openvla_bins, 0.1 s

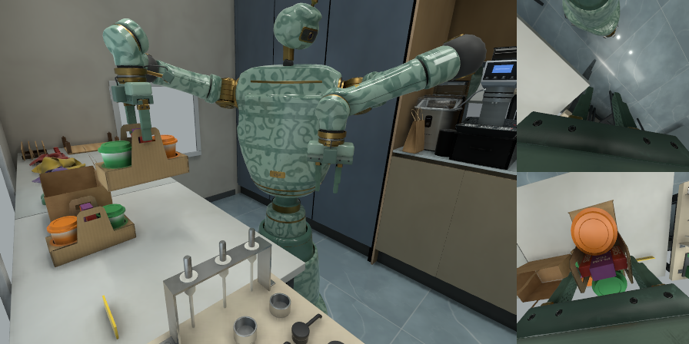R -300 -100 661, -1 94 33, 67 25 -70, 85. L 183 40 702, -1 95 31, 97 9 -24, 35. Base. Camera 456, 1 -95 -32

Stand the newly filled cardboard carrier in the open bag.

109 127 129 128 161 141 192 128 128 128 128 128 128 82 128 128 128
